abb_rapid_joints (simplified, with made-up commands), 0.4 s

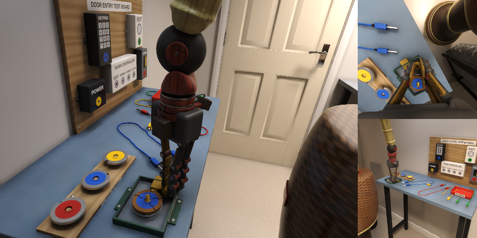R joints -13 13 46 106 0 15 -58, 435 96 36, 0 0 -100, -94 33 0, 16. Torso joints 324. Camera 286 455 372, 33 -84 -43, -91 -40 7
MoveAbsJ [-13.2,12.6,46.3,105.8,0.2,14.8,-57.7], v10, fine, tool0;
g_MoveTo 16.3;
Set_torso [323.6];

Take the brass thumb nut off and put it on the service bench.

MoveAbsJ [-13.2,10.6,45.3,107.1,0.1,16.4,-57.6], v50, fine, tool0;
g_MoveTo 13.4;
